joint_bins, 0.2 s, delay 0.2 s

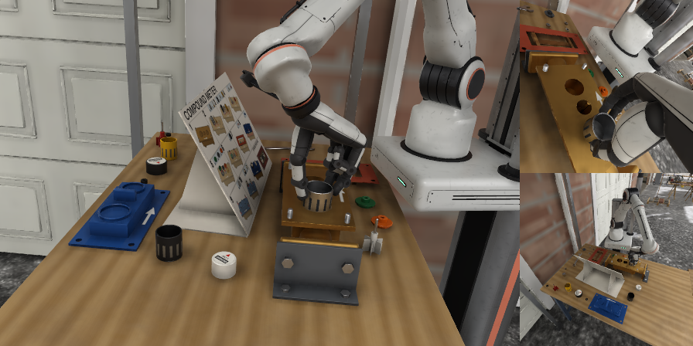R joints -32 27 100 -31 109 150, 413 212 141, 0 -1 -100, -90 -43 0, 51, tips 22 30 177, 34 102 178, 9 102 178, -15 61 80, -31 59 72. Torso joints 575. Base. Camera 647 993 516, -13 -91 -40, -99 12 6

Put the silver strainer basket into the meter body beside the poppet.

128 130 128 129 126 129 69 128 128 128 128 128 128 128 128 128 128 128 128 128 128 128 128 128 128 128
